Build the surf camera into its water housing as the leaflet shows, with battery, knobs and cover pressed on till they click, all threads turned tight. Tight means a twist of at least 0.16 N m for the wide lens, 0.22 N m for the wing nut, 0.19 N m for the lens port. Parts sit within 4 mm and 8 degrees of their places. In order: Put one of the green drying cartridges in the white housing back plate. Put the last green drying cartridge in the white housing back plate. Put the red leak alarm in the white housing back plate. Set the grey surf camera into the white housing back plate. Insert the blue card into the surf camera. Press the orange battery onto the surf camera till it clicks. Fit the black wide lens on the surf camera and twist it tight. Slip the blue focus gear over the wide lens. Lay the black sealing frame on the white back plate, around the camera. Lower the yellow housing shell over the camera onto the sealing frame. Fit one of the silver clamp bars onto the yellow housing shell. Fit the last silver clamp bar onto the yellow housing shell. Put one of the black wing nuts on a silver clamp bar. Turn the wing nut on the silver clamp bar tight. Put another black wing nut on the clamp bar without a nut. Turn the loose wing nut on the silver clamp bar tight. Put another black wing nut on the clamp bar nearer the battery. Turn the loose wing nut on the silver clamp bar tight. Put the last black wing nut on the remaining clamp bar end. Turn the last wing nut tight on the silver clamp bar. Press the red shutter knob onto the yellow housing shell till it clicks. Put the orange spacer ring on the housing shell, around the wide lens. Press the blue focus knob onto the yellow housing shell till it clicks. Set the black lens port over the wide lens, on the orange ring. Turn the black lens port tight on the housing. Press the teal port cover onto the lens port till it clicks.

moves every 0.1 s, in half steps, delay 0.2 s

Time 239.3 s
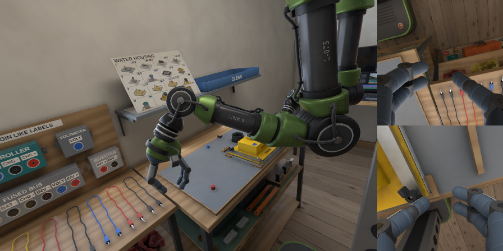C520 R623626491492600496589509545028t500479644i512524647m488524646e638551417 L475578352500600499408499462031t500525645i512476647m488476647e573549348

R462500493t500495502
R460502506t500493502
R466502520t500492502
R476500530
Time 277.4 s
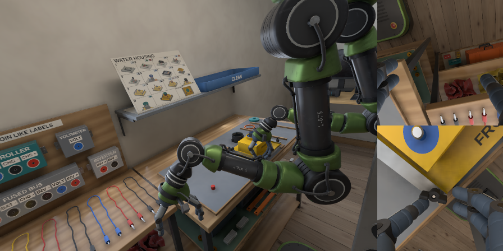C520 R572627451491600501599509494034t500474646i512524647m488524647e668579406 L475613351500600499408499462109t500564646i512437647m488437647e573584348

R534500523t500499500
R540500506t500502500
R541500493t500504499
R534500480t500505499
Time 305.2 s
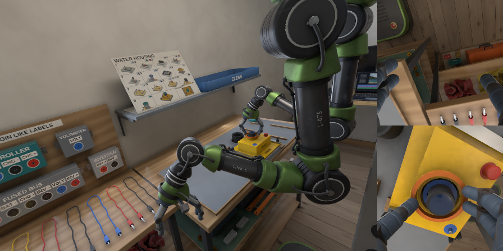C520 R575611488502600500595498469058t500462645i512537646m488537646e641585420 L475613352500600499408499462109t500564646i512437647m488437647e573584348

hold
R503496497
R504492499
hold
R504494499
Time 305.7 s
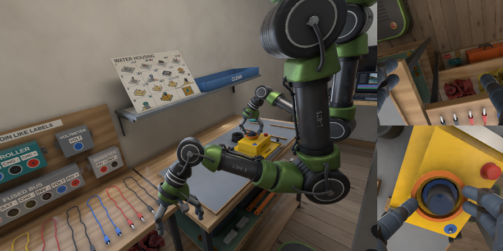C520 R575610488502600500595498469058t500462645i512537646m488537646e641585420 L475613352500600499408499462109t500564646i512437647m488437647e573584348

R503500497
R501506499
R501510499
R501512499
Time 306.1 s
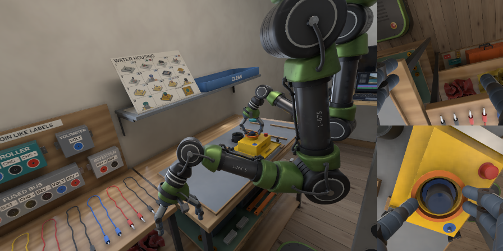C520 R575610488502600500595498469058t500462645i512537646m488537646e641585420 L475613352500600499408499462109t500564646i512437647m488437647e573584348

R501512499
R501512499
R501510499
R501508499
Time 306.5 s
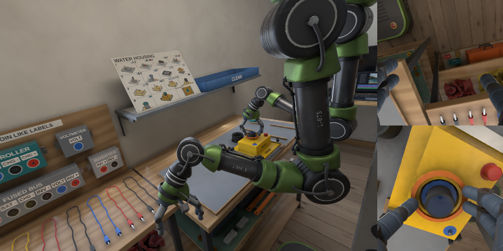C520 R575612488502600500595498469058t500462645i512537646m488537646e641585419 L475613352500600499408499462109t500564646i512437647m488437647e573584348

R501508499
R501506499
hold
hold
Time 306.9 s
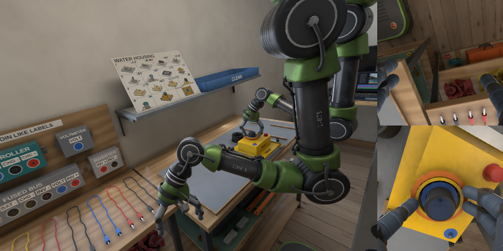C520 R575613488502600500595498469058t500462645i512537646m488537646e642585419 L475613352500600499408499462109t500564646i512437647m488437647e573584348

R504502499t500538486i500468491m500468491
R504500499t500527492i500478495m500478495
Rt500506500i500496500m500496500
Rt500492501i500508500m500508500
R504498499t500490501i500510500m500510500
R504496499t500488501i500510500
R501488499t500494500i500505500m500504500
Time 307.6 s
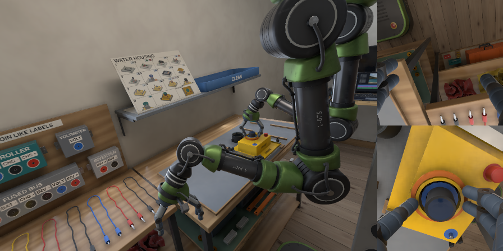C520 R575613488502600500595498469064t500459645i512539647m488540647e642585419 L475613352500600499408499462109t500564646i512437647m488437647e573584348

R501482499t500499500i500501500
R501484499
R501490499
Rt500501500
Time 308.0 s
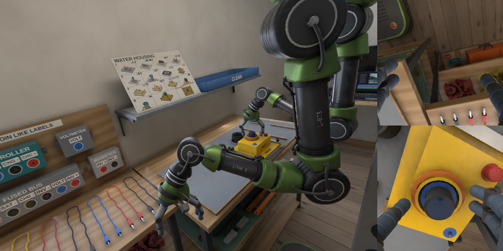C520 R576612488502600500595498469078t500452646i512546647m488546647e641585419 L475613352500600499408499462109t500564646i512437647m488437647e573584348

hold
hold
R503494525501498496500t500508500i500492500m500492500
R503492548503498492500t500504500i500497500m500497500
R497492554503496492500t500518498i500486499m500486499
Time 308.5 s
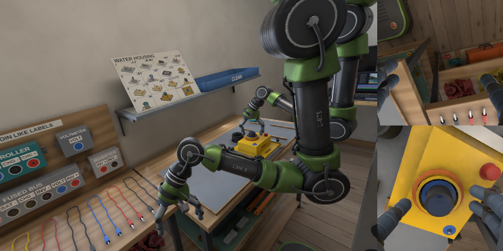C520 R576611488502600500595498469077t500453646i512546647m488546647e641585420 L475613352500600499408499462109t500564646i512437647m488437647e573584348

R492494542t500505500i500495500m500495500
R487496530t500503500i500496500m500496500
R484494527501496499500
R472494540501494499500
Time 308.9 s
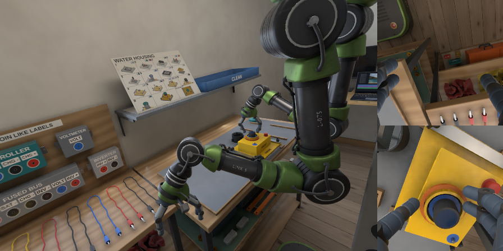C520 R575610496506600501596494471055t500465645i512536646m488536646e636585427 L475613352500600499408499462109t500564646i512437647m488437647e573584348

R451494558499490499500
R412502568494484500500
R376512565489476503500
R352532553486464503500
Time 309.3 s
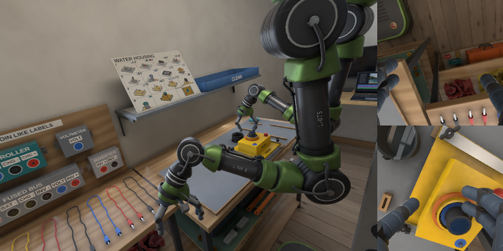C520 R569610503507600501597494475056t500463646i512536647m488536646e629584436 L476613352500600499408499462109t500564646i512437647m488437647e573584348

R342550537486456500500
R342568526489446500500
R343576519493438501500
R343570516501436507500
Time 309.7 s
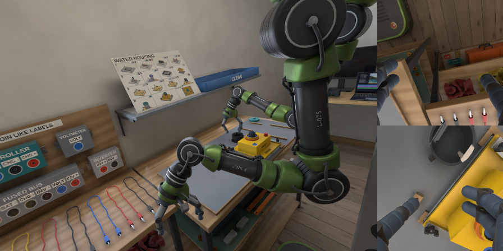C520 R546615512508600495600492494056t500463646i512536647m488536646e613577452 L475613352500600499408499462109t500564646i512437647m488437647e573584348

R346556516507438513500
R364538514511444511500
R393524512511452508500
R432512506510468504500
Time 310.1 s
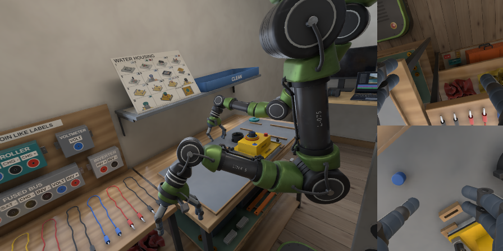C520 R521626515507600497596494528056t500463646i512536647m488536646e595565463 L475613352500600499408499462109t500564646i512437647m488437647e573584348

hold
hold
hold
hold
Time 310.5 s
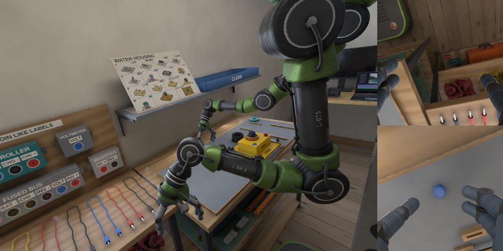C520 R510629516505600502589494544056t500463646i512536647m488536646e588558467 L475613352500600499408499462109t500564646i512437647m488437647e573584348

hold
R501510499t500505500i500495500m500495500
R504520499
R504530499t500505500i500495500m500495500
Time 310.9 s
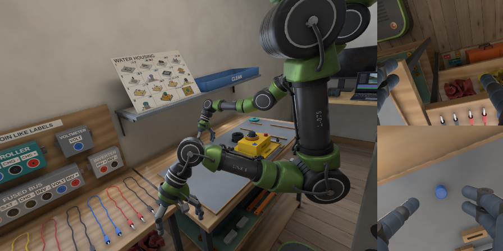C520 R510629516505600503589495544056t500463646i512536647m488536646e588558467 L475613352500600499408499462109t500564646i512437647m488437647e573584348

R504532499t500505500i500495500m500495500
R503530497t500505500i500495500m500495500
R503526497t500505500i500495500m500495500
R501516499t500505500i500495500m500495500
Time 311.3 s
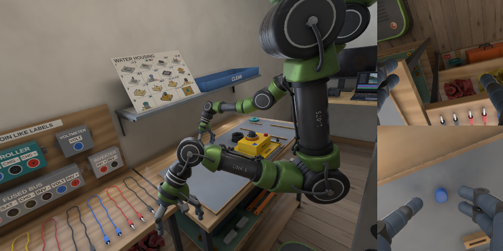C520 R510633516505600503589494544044t500470646i512530647m488530647e587557467 L475613352500600499408499462109t500564646i512437647m488437647e573584348

Rt500505500i500495500m500495500
Rt500505500i500495500m500495500
Rt500505500i500495500m500495500
Rt500505500i500495500m500495500
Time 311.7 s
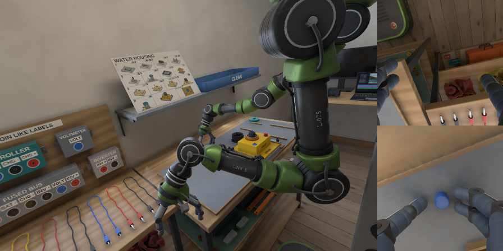C520 R510636516505600503589494544032t500476646i512524647m488524646e586556468 L475613352500600499408499462109t500564646i512437647m488437647e573584348

Rt500505500i500495500m500495500
Rt500505500i500495500m500495500
Rt500505500i500495500m500495500
Rt500505500i500495500m500495500
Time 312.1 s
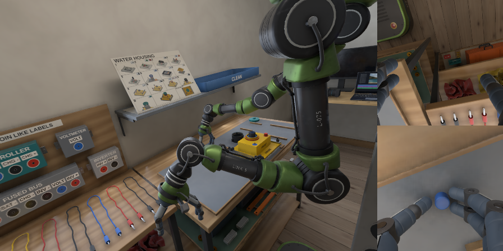C520 R510636516505600503589495544020t500482646i512519647m488518647e586556468 L475613352500600499408499462109t500564646i512437647m488437647e573584348

Rt500505500i500495500m500495500
Rt500500499i500495500m500500499
Rt500505498i500496499m500496499
Rt500515493i500490495m500488495
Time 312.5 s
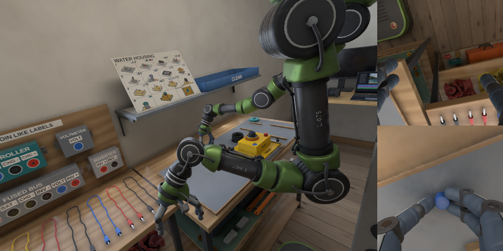C520 R510636516505600503589495544012t500486646i512514647m488515647e586556468 L475613352500600499408499462109t500564646i512437647m488437647e573584348

Rt500520491i500487494m500484494
hold
hold
R501492499
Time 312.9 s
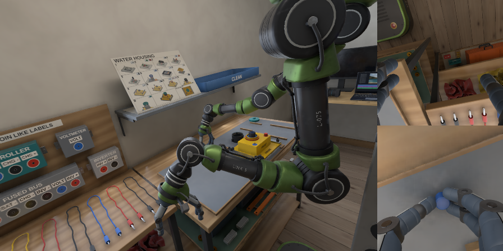C520 R510636516505600503589495544009t500488645i512512646m488514647e586556468 L475613352500600499408499462109t500564646i512437647m488437647e573584348

R507480496
R523460483
R544440465
R575426442
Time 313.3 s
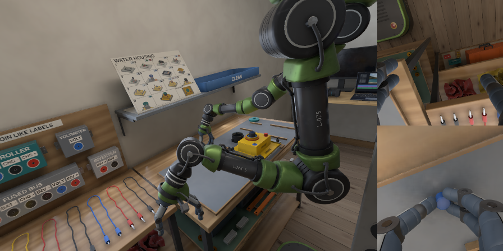C520 R510635516505600503589495544008t500488645i512512646m488514647e588558466 L475613352500600499408499462109t500564646i512437647m488437647e573584348

R600420422500498497500t500519491i500486494m500482493
R617418408t500521489i500484492m500480491
R624422404t500523487i500482491m500478490
R627430401500500497500
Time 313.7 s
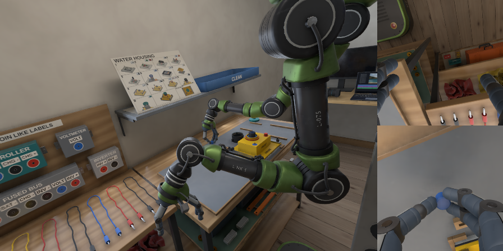C520 R521624507504600503589495545008t500488645i512512646m488514647e602572455 L475613352500600499408499462109t500564646i512437647m488437647e573584348

R630444398500500494500t500522488
R634462394
R636478392500500494500
R636490392
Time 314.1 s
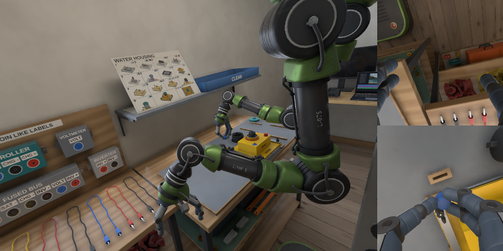C520 R541613491506600504589493545007t500489644i512511646m488515647e618582441 L475613352500600499408499462109t500564646i512437647m488437647e573584348

R630496398
R610498412500500497500
R586498431
R554500457
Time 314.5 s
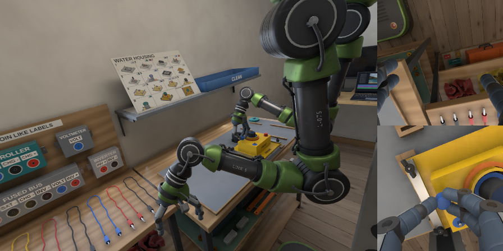C520 R562611475507600504589492545007t500489644i512511646m488515647e636585425 L475613352500600499408499462109t500564646i512437647m488437647e573584348

R528500477t500519491i500484493m500479491
Rt500515494i500488495m500483493
R503500497499500499500
hold
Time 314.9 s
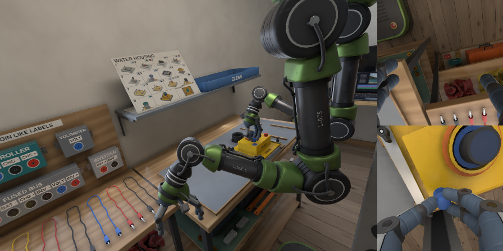C520 R571611468508600505589491545008t500489644i512511646m488514647e642585420 L475613352500600499408499462109t500564646i512437647m488437647e573584348

Rt500516493
R501500499
R501504499501500499500
R501506499
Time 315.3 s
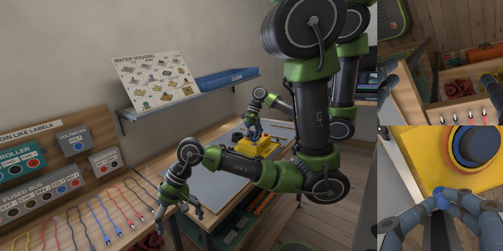C520 R571611468508600504589491545008t500488645i512511646m488514647e642585420 L475613352500600499408499462109t500564646i512437647m488437647e573584348

R500510497
R500510497
R500510497
R501510499
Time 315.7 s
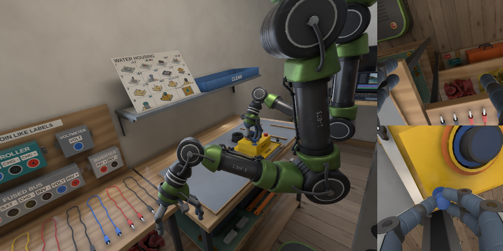C520 R571612468509599505589490545008t500488645i512511646m488514647e642585420 L475613352500600499408499462109t500564646i512437647m488437647e573584348

R503510497
R503510497
R501508499
R501506499
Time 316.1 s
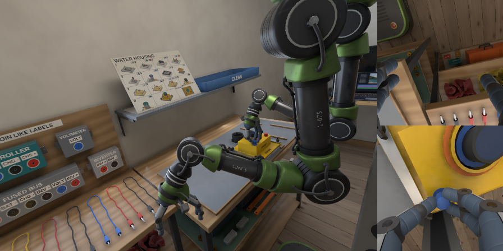C520 R571614468509599505589490545008t500488645i512511646m488514647e643585419 L475613352500600499408499462109t500564646i512437647m488437647e573584348

R501506499
hold
R501504499
Rt500518491i500487494m500481491
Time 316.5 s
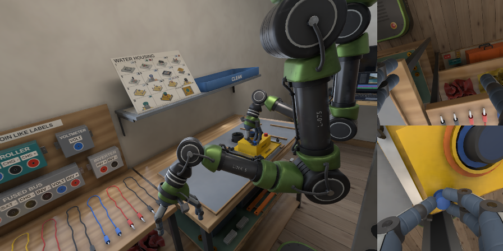C520 R571615468509599505589490545008t500488645i512511646m488514647e643585419 L475613352500600499408499462109t500564646i512437647m488437647e573584348

Rt500521489i500485493m500479490
Rt500523488i500483492m500478489
hold
Rt500526485i500479490m500474487
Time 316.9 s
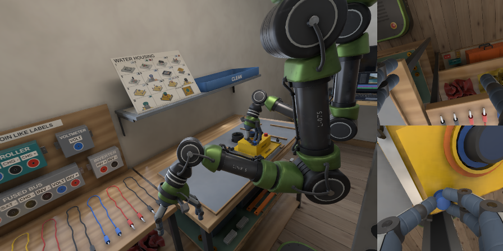C520 R571615468509600505589490545007t500489644i512511646m488514646e643585419 L475613352500600499408499462109t500564646i512437647m488437647e573584348

R503508500t500533478i500474485m500468482
R503514500i500473485
R506518500t500533478m500467481
R506522500i500472485
R506522500t500532479
